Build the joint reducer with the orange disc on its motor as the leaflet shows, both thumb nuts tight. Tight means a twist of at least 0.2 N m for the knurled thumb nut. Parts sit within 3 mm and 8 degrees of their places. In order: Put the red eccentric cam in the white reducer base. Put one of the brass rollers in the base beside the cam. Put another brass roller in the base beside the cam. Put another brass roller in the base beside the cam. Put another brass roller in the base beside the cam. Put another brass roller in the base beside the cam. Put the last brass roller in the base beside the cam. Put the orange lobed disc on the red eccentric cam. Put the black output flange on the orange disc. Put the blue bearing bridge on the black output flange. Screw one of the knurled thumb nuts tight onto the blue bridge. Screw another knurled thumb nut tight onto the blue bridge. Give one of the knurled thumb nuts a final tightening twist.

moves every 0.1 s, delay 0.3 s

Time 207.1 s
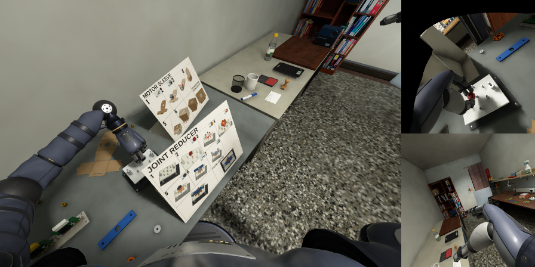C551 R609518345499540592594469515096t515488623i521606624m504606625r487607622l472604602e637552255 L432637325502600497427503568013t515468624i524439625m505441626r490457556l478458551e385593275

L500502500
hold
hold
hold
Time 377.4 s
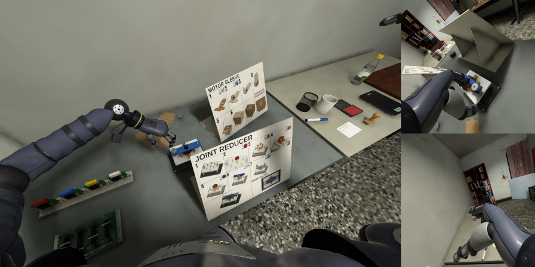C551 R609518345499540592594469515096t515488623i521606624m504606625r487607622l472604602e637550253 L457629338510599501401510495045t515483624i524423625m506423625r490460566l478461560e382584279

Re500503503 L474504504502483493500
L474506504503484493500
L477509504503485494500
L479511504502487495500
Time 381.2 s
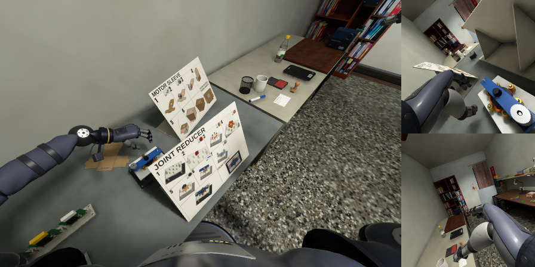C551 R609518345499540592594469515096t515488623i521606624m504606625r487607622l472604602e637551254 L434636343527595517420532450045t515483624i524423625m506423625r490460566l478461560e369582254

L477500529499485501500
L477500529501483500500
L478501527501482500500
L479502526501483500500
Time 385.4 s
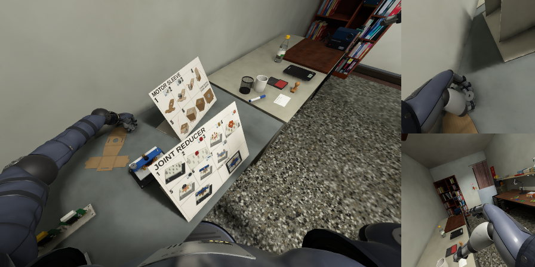C551 R609518345499540592594469515096t515488623i521606624m504606625r487607622l472604602e637551253 L399660386500600500482500402018t516471624i524439625m506439625r490460562l479461556e392588287

hold
L500491500r500499498l500499498
L501482499501501499500
L506475493504503499500
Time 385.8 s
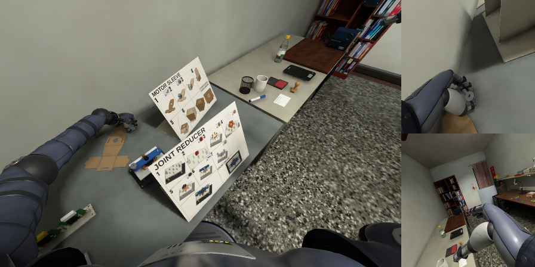C551 R609518345499540592594469515096t515488623i521606624m504606625r487607622l472604602e637551254 L399660386500600500482500402017t516471624i524439626m506439625r490460559l479461553e392588287

L513473485508506498500r499499499l500499499
L516474480512508497500e471493469
L517477479514508495500e474493468
L517479479515509494500r500498499l500499500
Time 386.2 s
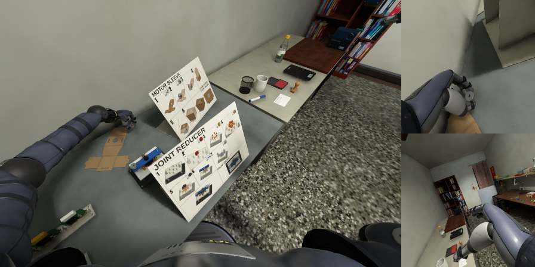C551 R609518345499540592594469515096t515488623i521606624m504606625r487607622l472604602e637551253 L402652384501600505479505402017t516471624i524439626m506439625r491460557l479460552e387586283

L518478479514510495500
L521476477510512496500
L526474474506515496500
L530475471502517498500
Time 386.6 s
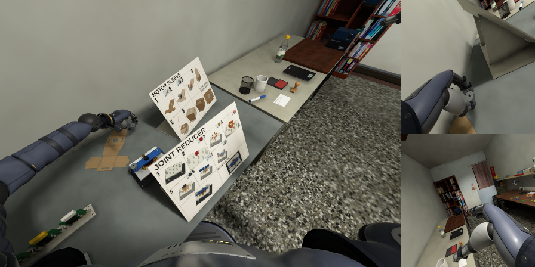C551 R609518345499540592594469515096t515488623i521606624m504606625r487607622l472604602e637550253 L411640375510596528466529411017t516471624i524439626m506439625r490458556l478458551e374583267

L532478469500518500500
L533484468497518502500
L534490468495517503500
L532495472493514506500
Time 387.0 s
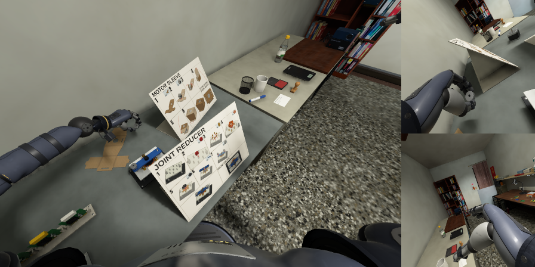C551 R609518345499540592594469515096t515488623i521606624m504606625r487607622l472604602e637551253 L422630364518594530449535421017t516471624i524439626m506439625r490457556l478458551e370579261

L529499475490512509500
L527501477489510511500
L526503477490509511500
L525507478492508510500
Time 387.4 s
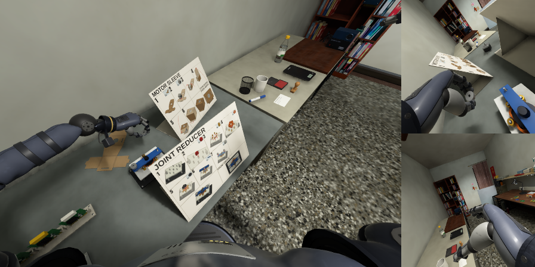C551 R609518345499540592594469515096t515488623i521606624m504606625r487607622l472604602e637551253 L436627351517597518430524433017t516471624i524439626m506439625r490457556l478458551e369577260

L523512479494507508500t500485496i498509497
L515514487496505505500
L506515495498503502500
L501510499
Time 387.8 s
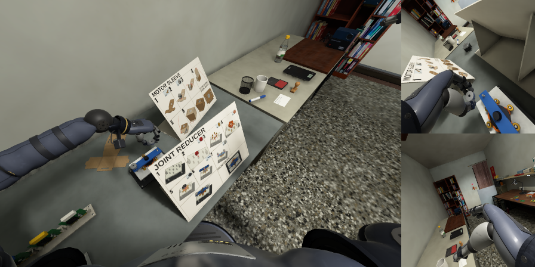C551 R609518345499540592594469515096t515488623i521606624m504606625r487607622l472604602e637551253 L447629340502600503419504441017t516471624i524439626m506439625r490457556l478458551e372577266

hold
hold
hold
hold
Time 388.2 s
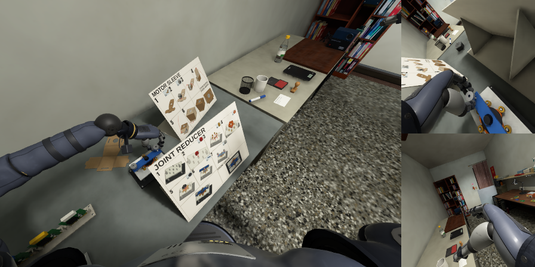C551 R609518345499540592594469515096t515488623i521606624m504606625r487607622l472604602e637551253 L449634338499600500417500444017t515472624i524439625m505439625r490457556l478458551e374580269

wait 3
L500501500e499497501
L500503500
L500503501
L500504500
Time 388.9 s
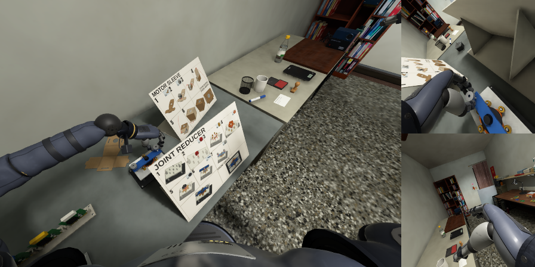C551 R609518345499540592594469515096t515488623i521606624m504606625r487607622l472604602e637551253 L449634338499600500417500444017t515472624i524439625m505439625r490457556l478458551e374580269

L500504500
L500504500
L500505500
L500505500
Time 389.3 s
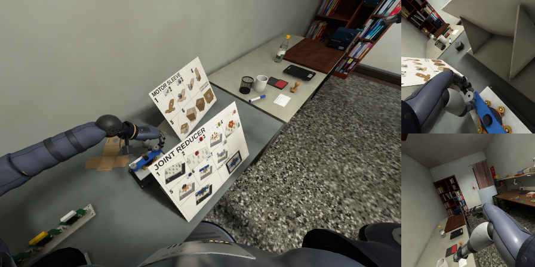C551 R609518345499540592594469515096t515488623i521606624m504606625r487607622l472604602e637551254 L449636338499600500417500444017t515472624i524440625m505439625r490457556l478458551e374579269

hold
Lt501484496m501506498
hold
hold
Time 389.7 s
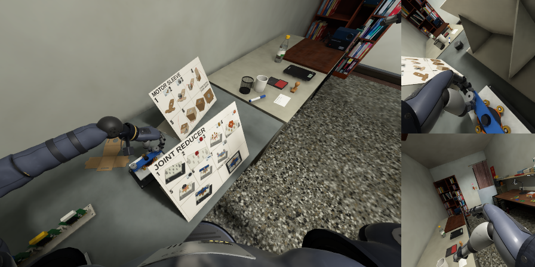C551 R609518345499540591594469515096t515488623i521606624m504606625r487607622l472604602e637551253 L450637338499600500417499444018t515472624i524440625m505439625r490457556l478458551e374580269

L499501500t500491498i499504499m500503499
L499501500500500499500t499500500i499500500m499500500
L499502500t500502500i500499500m499499500
L500503500t500503500i500497500m499497500
L508502500t500503500i500496500m500496500
L514501500t500503500
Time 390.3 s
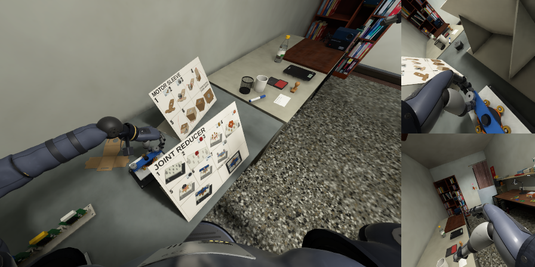C551 R609518345499540592594469515096t515488623i521606624m504606625r487607622l472604602e637551254 L449637338500600500417500444019t515473624i524439626m506439625r490457556l478458551e374580269

L508500501
L500499502t502497499
L496499505t502494499
L496500508t501494499
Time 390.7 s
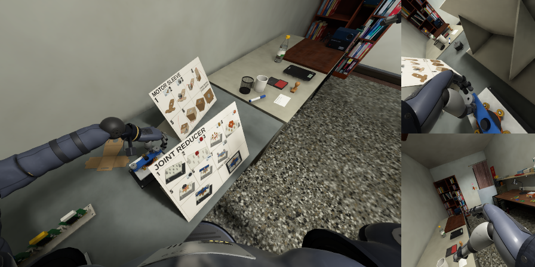C551 R609518345499540592594469515096t515488623i521606624m504606625r487607622l472604602e637551254 L452638338500600500417500444031t513481625i524435626m506435625r490457556l478458551e376581270

L499500510t500494499
L499499509t499493499
L488499502t499492499
L477499494t499491498
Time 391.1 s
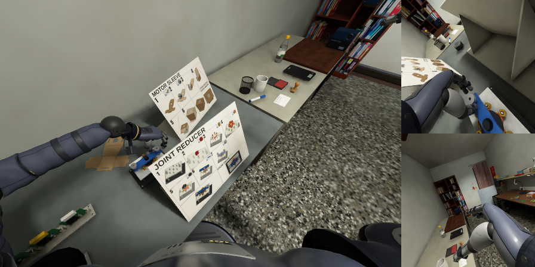C551 R609518345499540592594469515096t515488623i521606624m504606625r487607622l472604602e637551254 L451638340500600500417500444032t516481625i524434626m506434626r490457556l478458551e376581271

L485499491t499496500i500497500m500498500r500501502l500501501
L500500492t500499500i500500499r500500503l501502502
L509501486t500501501
L512501480i500506499r500500502l500500502
